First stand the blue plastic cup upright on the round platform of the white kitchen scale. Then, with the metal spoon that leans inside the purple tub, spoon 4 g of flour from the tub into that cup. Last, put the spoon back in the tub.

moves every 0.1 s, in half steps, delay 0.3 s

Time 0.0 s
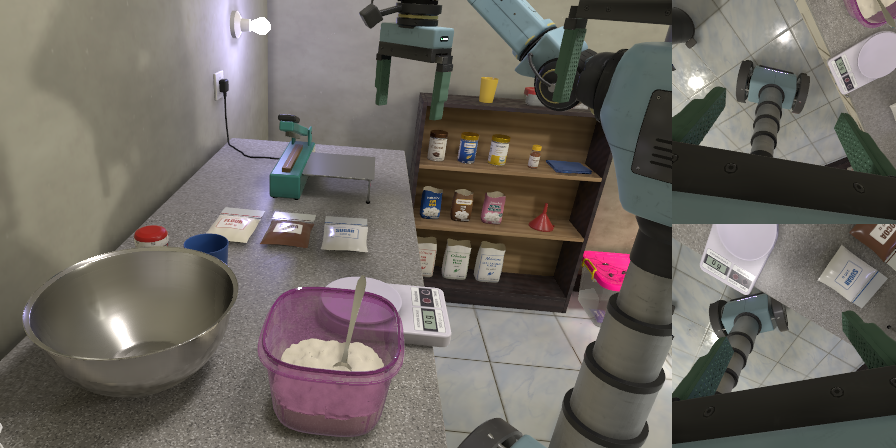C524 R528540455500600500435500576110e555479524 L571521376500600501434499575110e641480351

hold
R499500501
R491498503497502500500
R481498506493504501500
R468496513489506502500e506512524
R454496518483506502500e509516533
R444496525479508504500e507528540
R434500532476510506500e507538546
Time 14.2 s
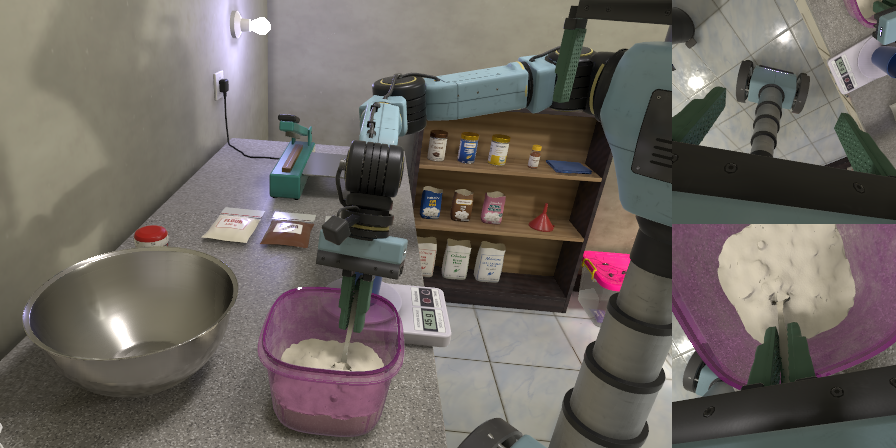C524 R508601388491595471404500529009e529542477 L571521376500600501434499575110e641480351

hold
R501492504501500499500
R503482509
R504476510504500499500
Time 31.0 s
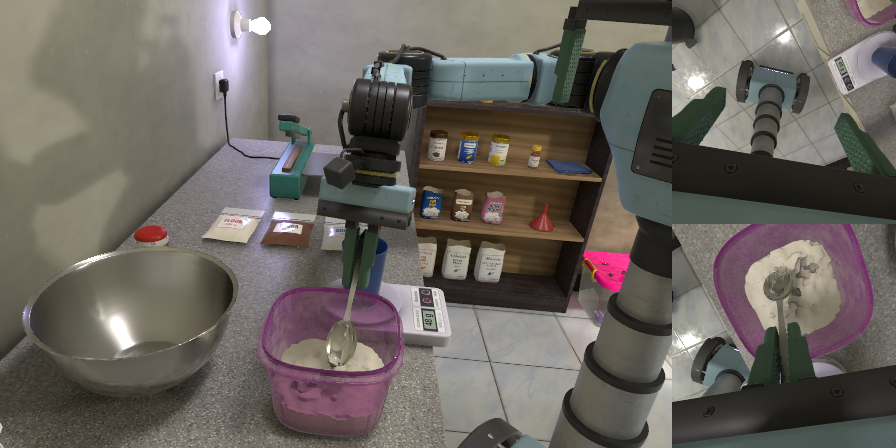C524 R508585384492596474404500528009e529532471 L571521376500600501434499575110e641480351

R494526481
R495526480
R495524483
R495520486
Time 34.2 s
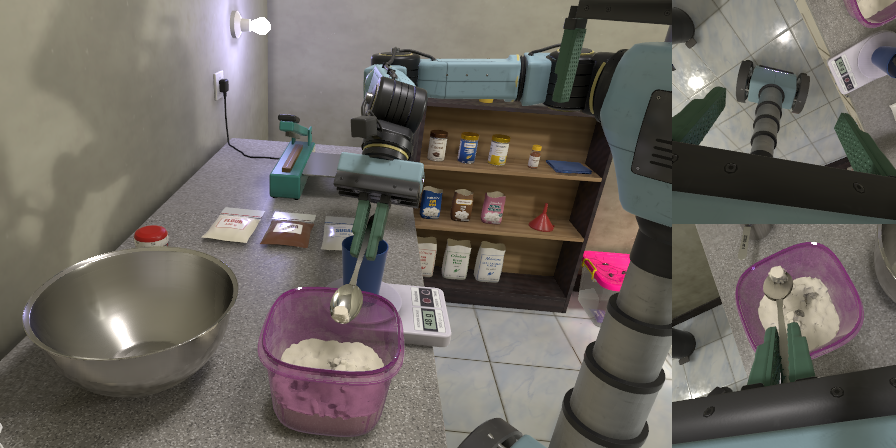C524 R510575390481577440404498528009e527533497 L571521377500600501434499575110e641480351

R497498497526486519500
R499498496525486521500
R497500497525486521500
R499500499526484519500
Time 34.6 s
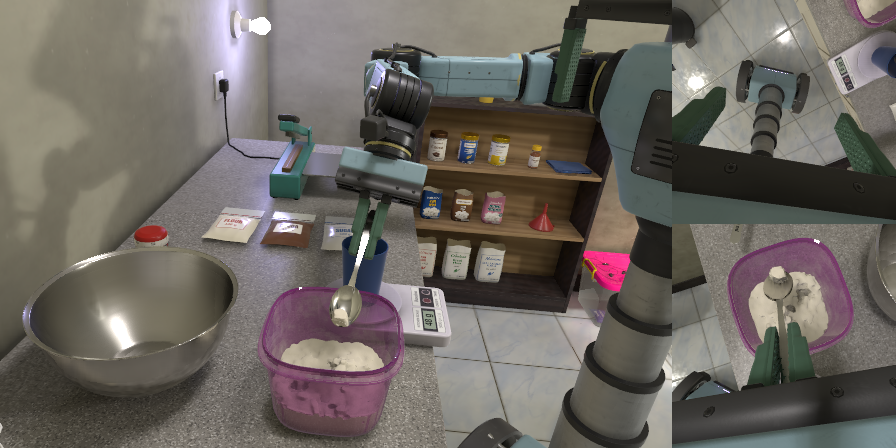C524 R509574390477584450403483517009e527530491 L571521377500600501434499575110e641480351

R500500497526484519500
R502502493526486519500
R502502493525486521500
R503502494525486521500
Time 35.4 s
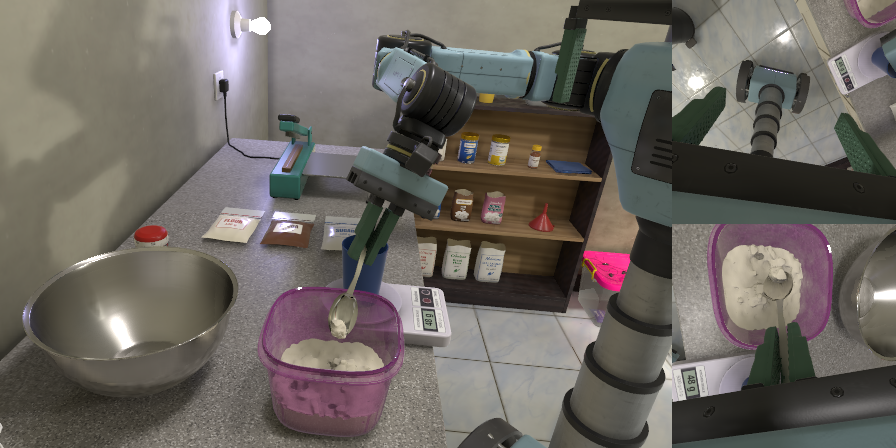C524 R510574388458588480413454480009e528523473 L571521377500600501434499575110e641480351

R506506495526486519500
R507510493525486518500
R507510493526484519500
R507512493526484519500
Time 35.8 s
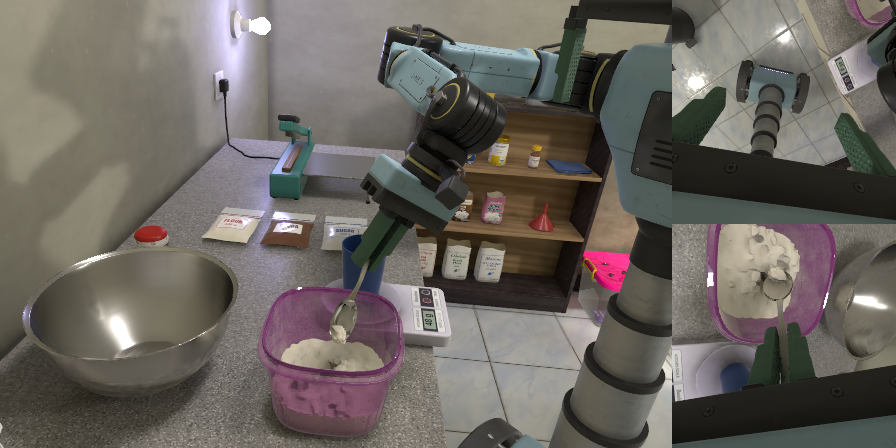C524 R511575387448585491423448463009e531520464 L571521377500600501434499575110e641480352

R507512493525486521500
R509512495525486521500
R510514496526484519500
R509516495525484518500
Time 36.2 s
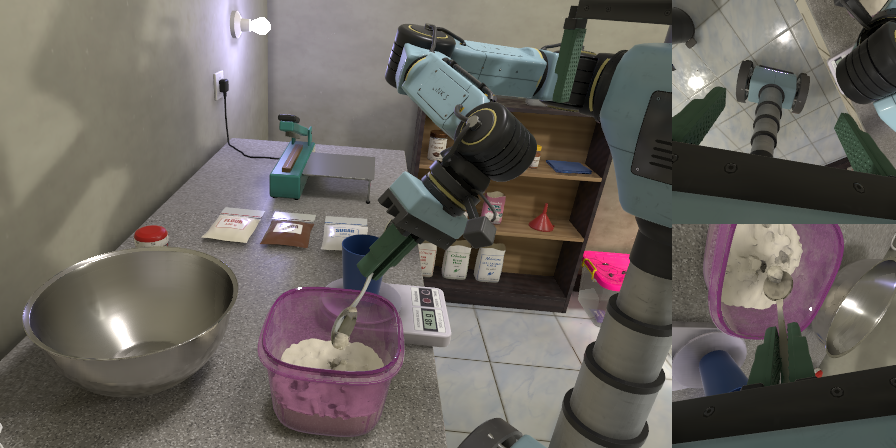C524 R512578385435576501438448442009e534520456 L571521377500600501434499575110e641480352

R510516496525486518500
R510516496526486519500e521502464
R510518496525484521500e521500467
R509518497523486519500
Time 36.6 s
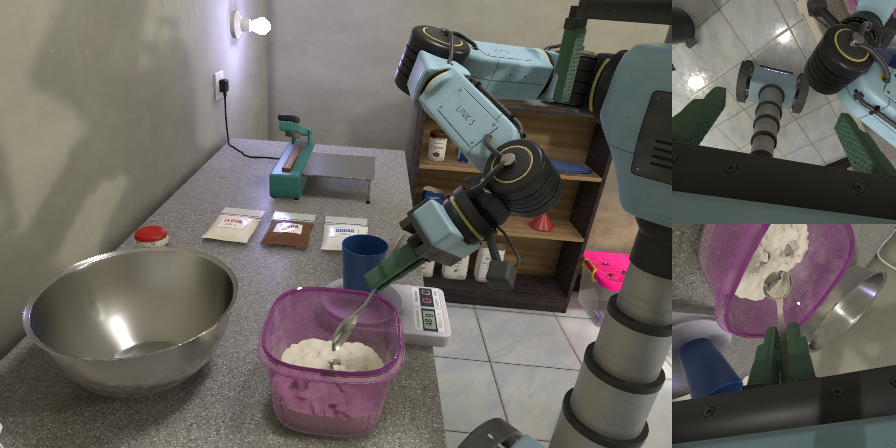C524 R514581384424565507452453426009e538521448 L571521377500600501434499575110e641480352

R508516500522488515500
R507512499515492510500
R504508499510494507500
hold
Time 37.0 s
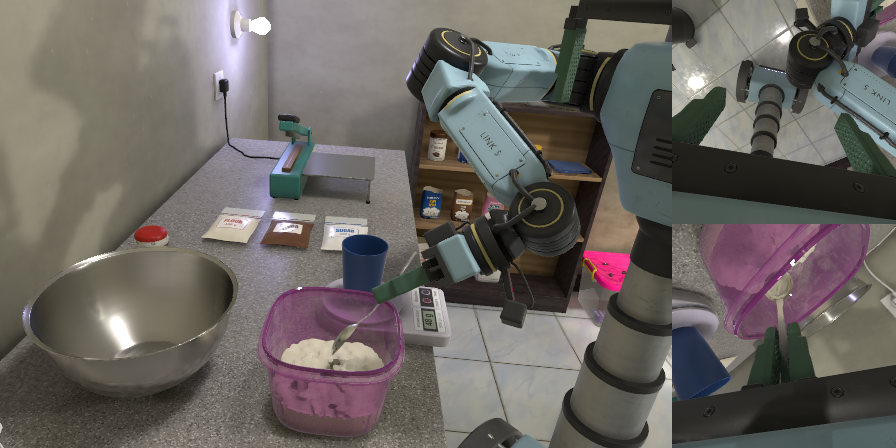C524 R516585383415552510467463413009e542522441 L571521376500600501434499575110e641480351

hold
hold
hold
R499500499497502497500
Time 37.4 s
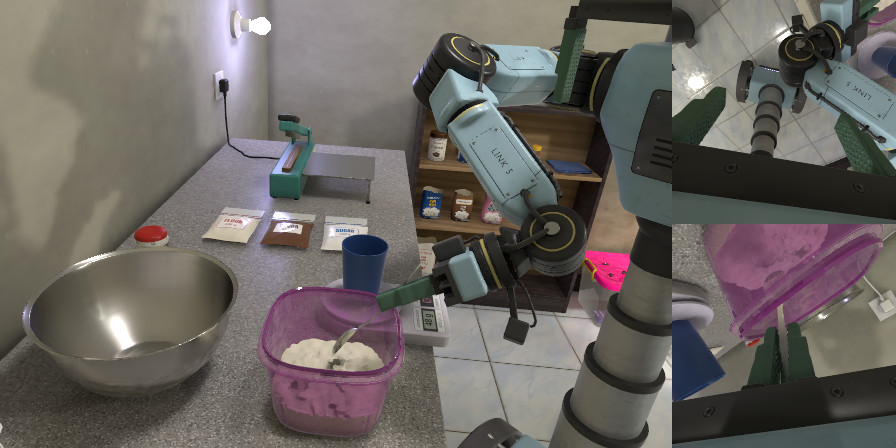C524 R517586383413549510470466411009e543523440 L571521376500600501434499575110e641480351

R499498499495506494500
R499496496489512491500
R497494494485518487500
R496496496482520484500
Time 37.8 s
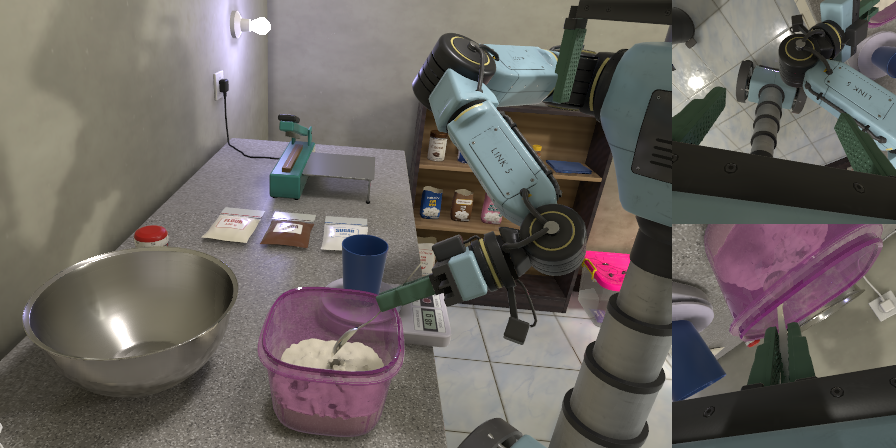C524 R517586383414551510469465412009e543523440 L571521376500600501434499575110e641480351

R496496496481522482500
R496494496479524481500
R497494497479522481500
R497496497481522482500
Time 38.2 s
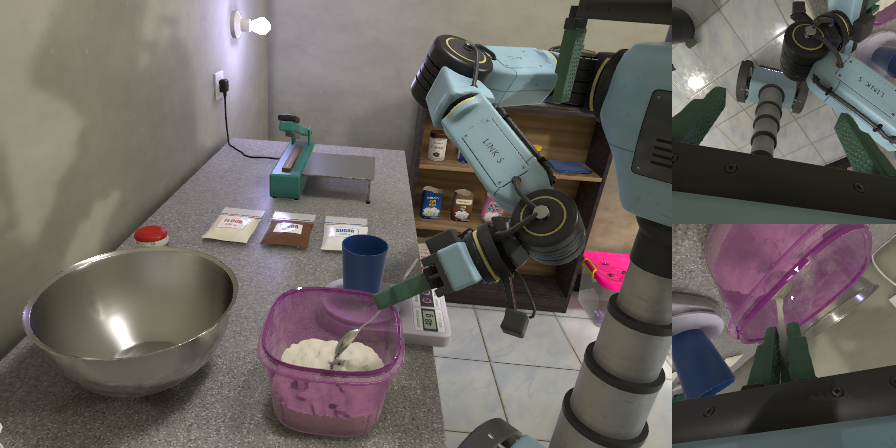C524 R516585382422561515454459422009e542524441 L571521376500600501434499575110e641480351

R496496498481522482500
R496498498479522481500
R496498498479524481500
R497498500481524482500
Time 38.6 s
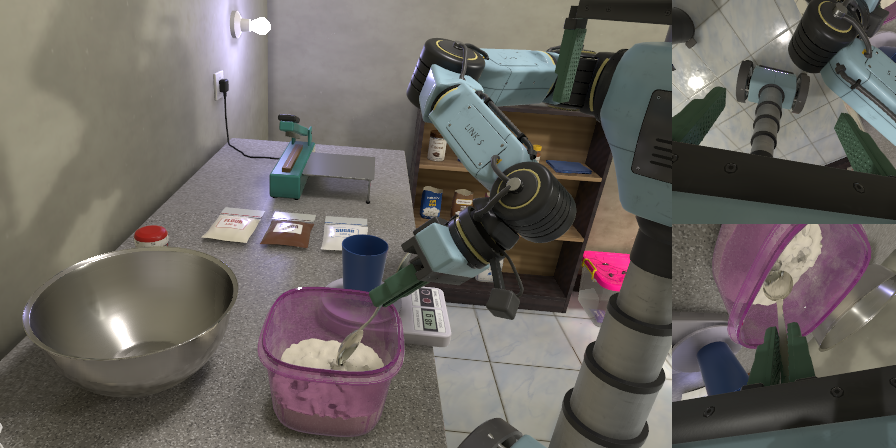C524 R515584381434573517435456438009e540525444 L571521377500600501434499575110e641480351

R497498500481522482500
R497500500479522481500e490498518
R499502501479522481500
R499500501479522481500
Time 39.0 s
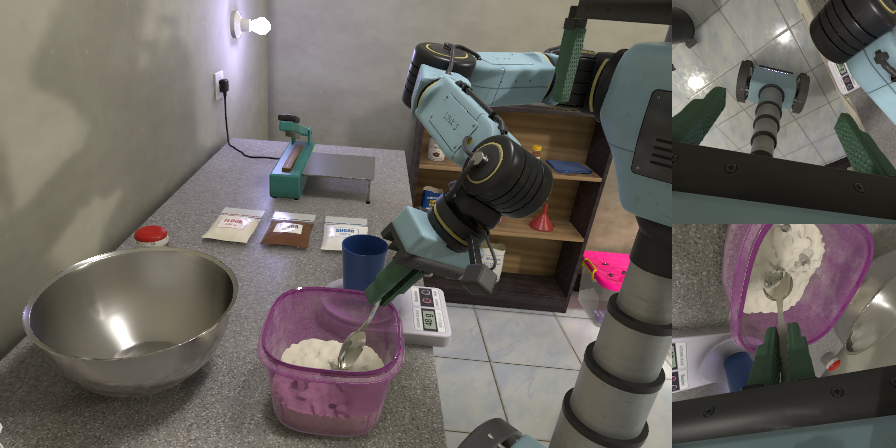C524 R514584381450585514418458461009e538526447 L571521376500600501434499575110e641480351

R497500503479524481500
R499504501481524482500
R500506503481522482500
R500504503479522481500
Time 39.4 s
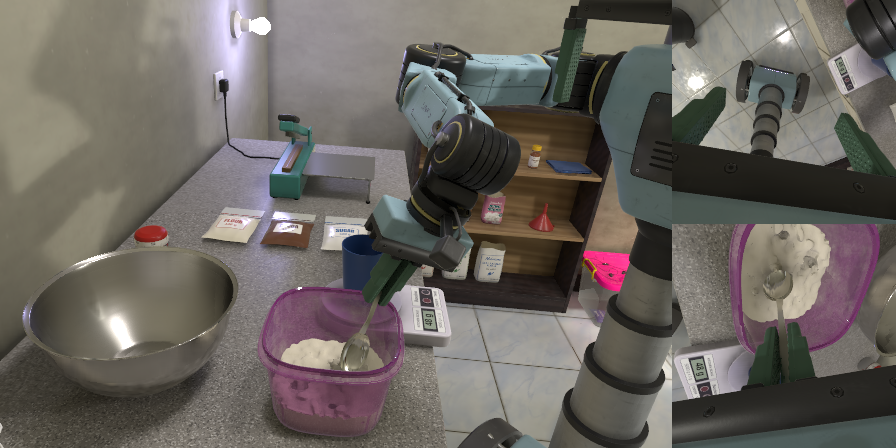C524 R514584382465593507407466483009e535527452 L571521377500600501434499575110e641481352

R501504504479522481500
R501506504479522481500
R503506503481522482500
R503506503481522482500
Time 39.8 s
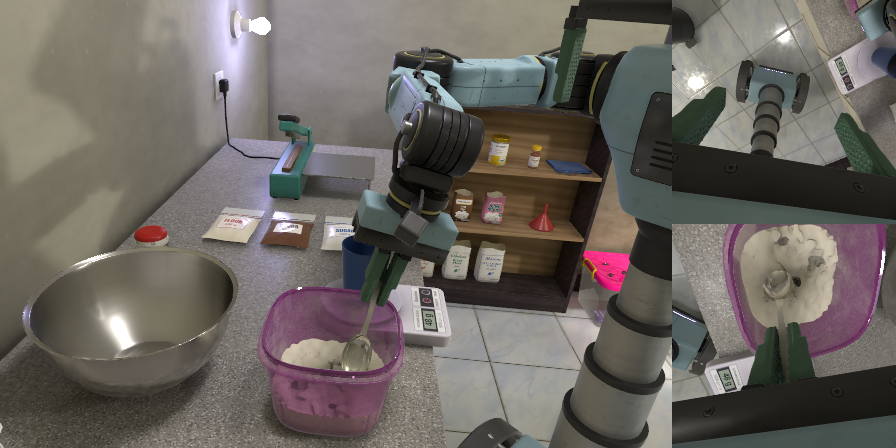C524 R514585382479598497402479504009e533530458 L571521377500600501434499575110e641481352

R503508503481522482500
R501510501483518485500
R503516497486512491500
R500522492489506497500
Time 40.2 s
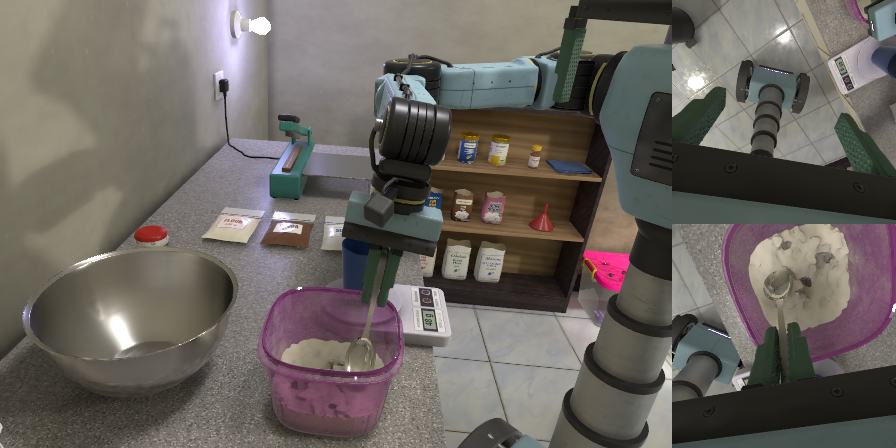C524 R515587383490598485403494523009e530534465 L571521376500600501434499575110e641481352

R496528487492502500500
R496530484493500501500
R496530484493500501500e503510494
R495526486
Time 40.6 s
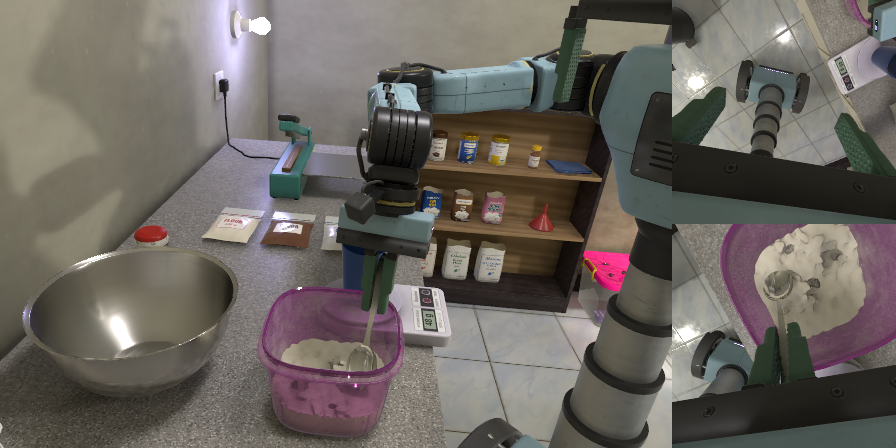C524 R515591382493597477404500529009e530538468 L571521376500600501434499575110e641481352

R496522487
R499514493
R500502497
R501492504
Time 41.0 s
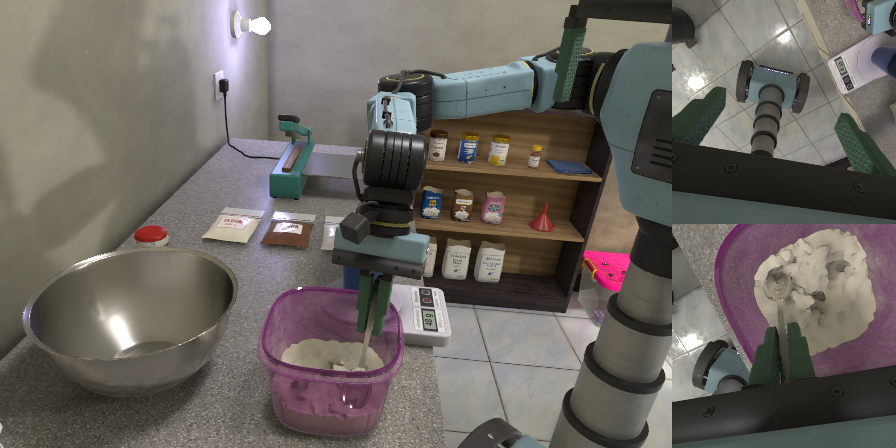C524 R514597378493596474404500529009e531540466 L571521377500600501434499575110e641480351

R503484509
R502478511
R504476513
R502474514
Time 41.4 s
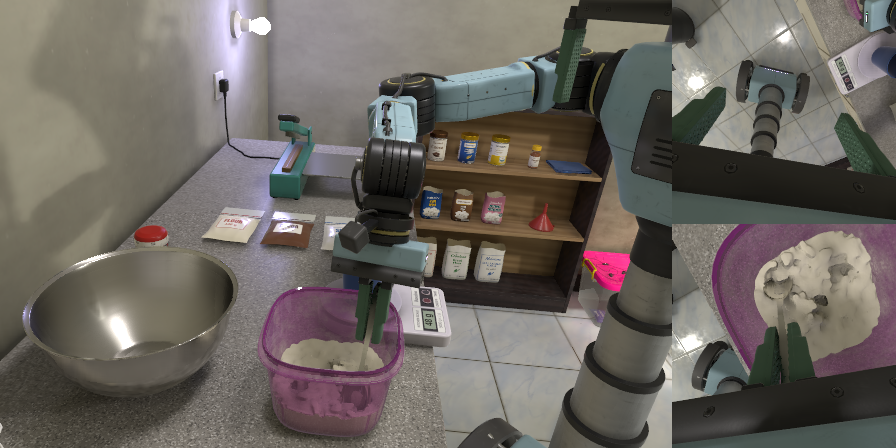C524 R514597378492596474404500529009e530540467 L571521376500600501434499575110e641480351

R504474513
R505474511496500501500
R502474514491500503500
R502470514483500505500
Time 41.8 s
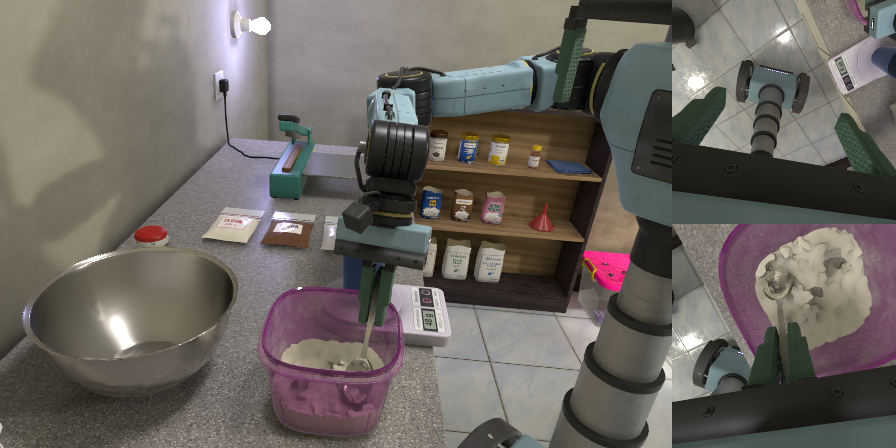C524 R515591381492596474404500529009e529537470 L571521377500600501434499575110e641480351

R504466516474500508500
R505464517471500508500
R505462517469500507500
R504466513469500507500
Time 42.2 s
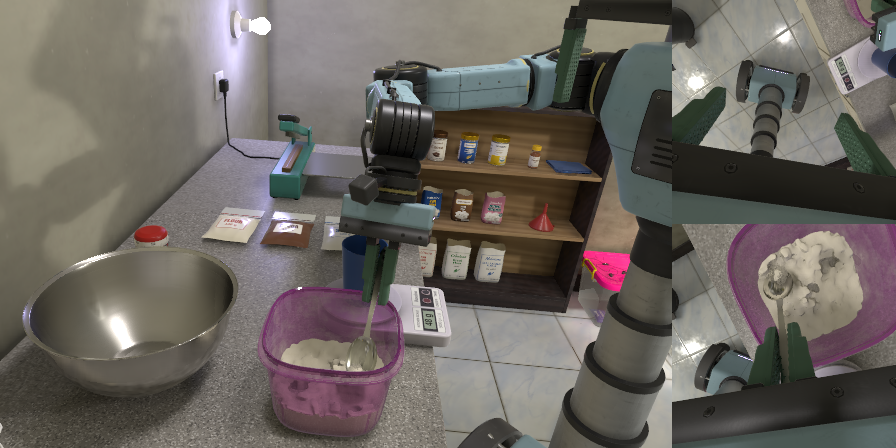C524 R515584385488592462404500529009e528536480 L571521376500600501434499575110e641480351

R502470511473500506500
R503480509481500504500
R501488504489500502500e501492521
R500494500494500503500e500492508
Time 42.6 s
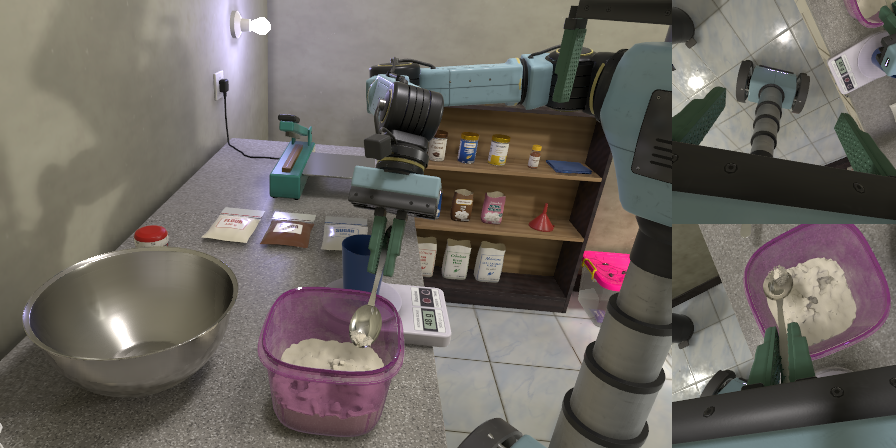C524 R516577387483581444404500529009e528538494 L571521377500600501434499575110e641480351

Re500498503
hold
hold
hold
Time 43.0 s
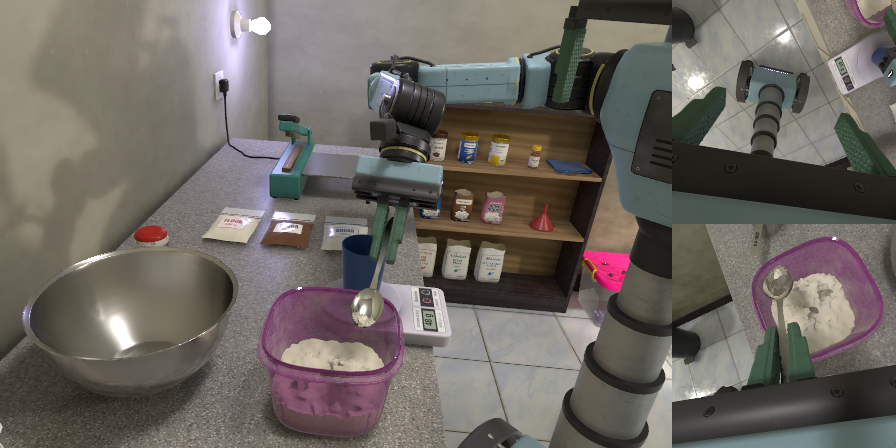C524 R517575388482576438404500529009e528537497 L571521376500600501434499575110e641480351

hold
R501498510500502497500
R502496523500504494500
R503494541502506490500
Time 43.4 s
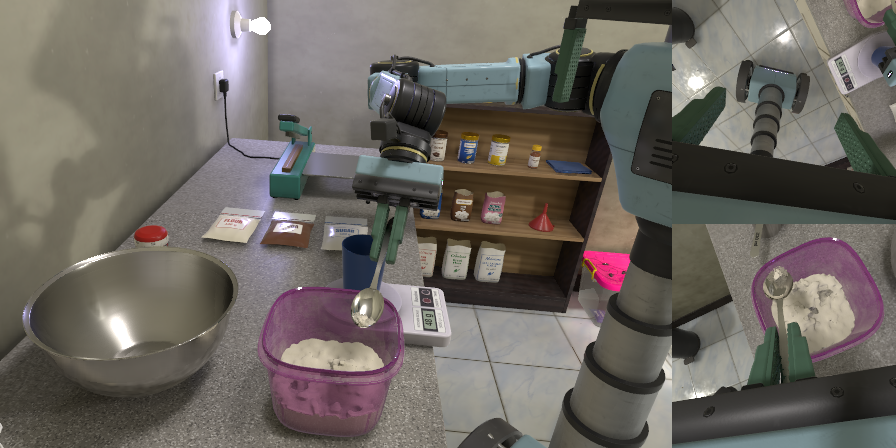C524 R517575388482576438404500529009e528537497 L571521377500600501434499575110e641480351

R505490558503508486500
R506486574503512480500
R506484582504514477500
R504484586505514476500
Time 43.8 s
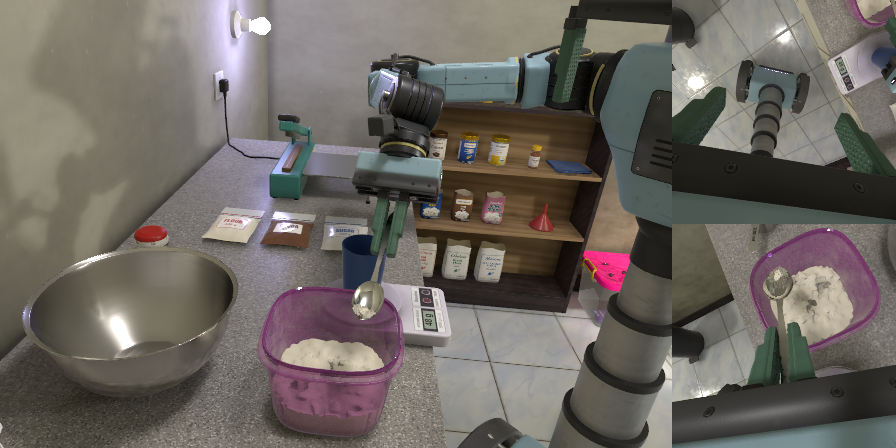C524 R517574395484578439406506532009e529536504 L571521376500600501434499575110e641480351

R506486588505514476500
R507486587504514477500
R504484586504514477500
R503484585505514476500
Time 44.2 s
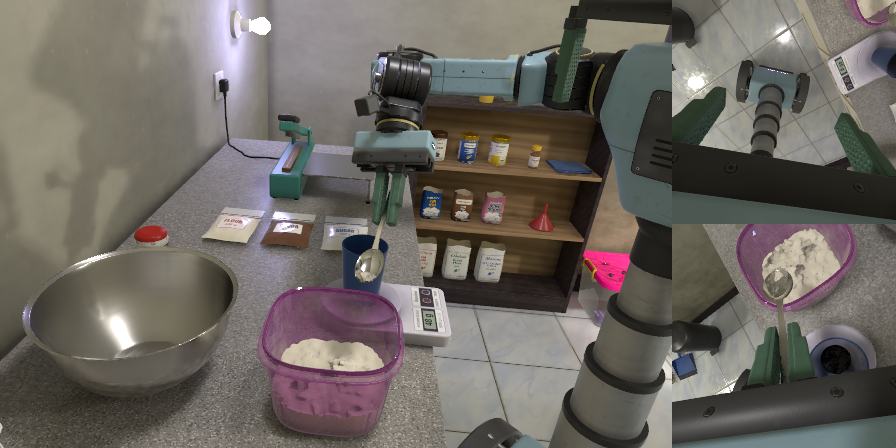C524 R519570416492582443413522544009e534533520 L571521376500600501434499575110e641480351

R503488582505514476500
R502500561504514475500
R499512537504516472500
R495524513507518469500
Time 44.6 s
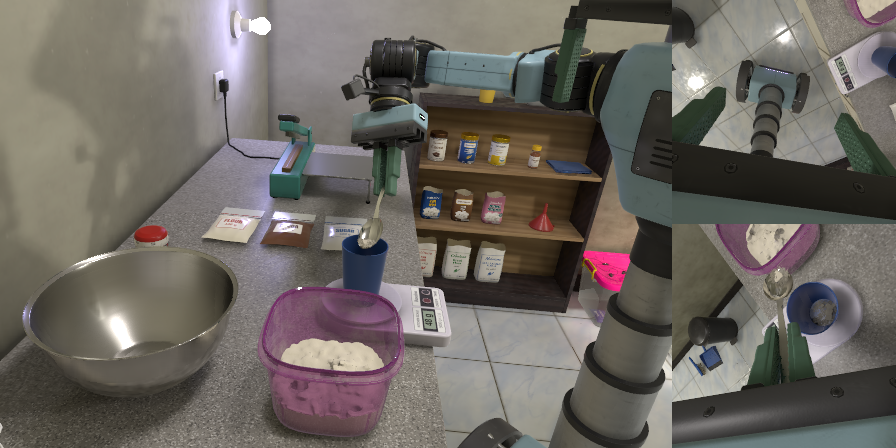C524 R520567434501584446424535554009e542530535 L571521377500600501434499575110e641480351

R494526500507520469500
R495514494505520470500
R495500494504518469500
R495494494504518469500
